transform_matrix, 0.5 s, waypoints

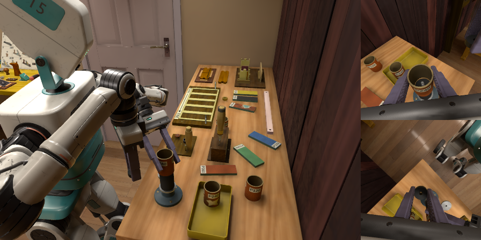R 355 -232 220, 0 0 -100, -48 88 0, 31. L 434 -134 162, 47 -61 -64, -79 -61 0, 53. Base. Camera 538 -739 705, -8 84 -53, 100 7 -4
right matrix: -0.877 -0.481 -0.002 0.355 -0.481 0.877 0.002 -0.232 0.001 0.003 -1.000 0.220; gripper: 0.031
left matrix: 0.396 -0.789 0.470 0.434 -0.505 -0.614 -0.606 -0.134 0.767 0.002 -0.642 0.162; gripper: 0.053
base: 0.000 0.000 0.000

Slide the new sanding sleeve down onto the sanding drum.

right matrix: -0.877 -0.481 -0.002 0.355 -0.481 0.877 0.002 -0.232 0.001 0.002 -1.000 0.220; gripper: 0.027
left matrix: 0.396 -0.789 0.470 0.434 -0.506 -0.615 -0.605 -0.134 0.767 0.002 -0.642 0.150; gripper: 0.052
